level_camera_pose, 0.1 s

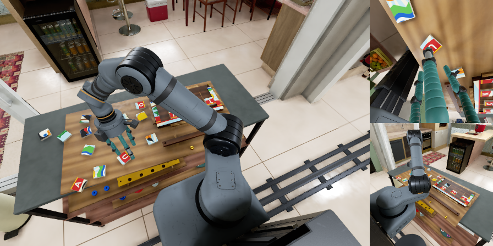R -248 690 328, 14 97 -20, -62 24 75, 71. Base. Camera 766, 0 82 57, 100 0 0
R438672332514597480438524575071 B500500500

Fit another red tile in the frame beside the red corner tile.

R433674328515597481431524568071
